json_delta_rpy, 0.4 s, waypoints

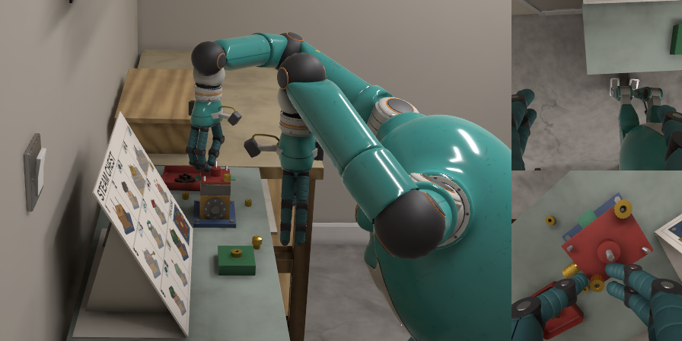R 499 -181 118, -1 -1 -100, 46 89 -1, 19, tips 0 -18 145, 12 17 146, -12 18 146. L 316 309 220, 0 -1 -100, 0 -100 1, 126, tips 0 75 145, 12 -74 147, -12 -74 147. Camera 350 1574 792, 2 -93 -36, -100 -4 4

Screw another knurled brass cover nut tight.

{"right": {"position": {"x": 0.1, "y": -0.2, "z": 0.0}, "rotation": {"roll": 0.0, "pitch": 0.0, "yaw": -0.1}, "grip": 0.04, "thumb": {"thumb_x": 0.0, "thumb_y": 6.9, "thumb_z": 0.3}, "index": {"index_x": 0.0, "index_y": -7.1, "index_z": 0.1}, "middle": {"middle_x": 0.0, "middle_y": -7.4, "middle_z": 0.0}}, "left": {"position": {"x": 0.2, "y": 0.0, "z": -0.1}, "rotation": {"roll": 0.4, "pitch": 0.1, "yaw": 0.0}}}
